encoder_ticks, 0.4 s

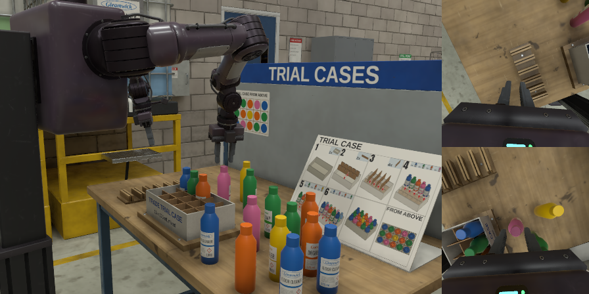R joints 99 10 -116 75 -56 14 -87, 558 17 996, 8 19 -98, 92 -39 0, 38. L joints 111 71 -123 103 -64 4 -93, 487 357 1018, 17 -12 -98, -57 -82 0, 18. Torso joints 834. Base. Camera -332 -934 1290, 66 72 -19, 74 -68 1
3170,2157,730,2905,1411,2206,1053,38,3312,2856,649,3221,1322,2095,988,18,834,0,0,2048

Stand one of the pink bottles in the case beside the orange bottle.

3131,2148,714,2885,1439,2184,1043,38,3312,2856,649,3221,1322,2095,988,18,834,0,0,2048
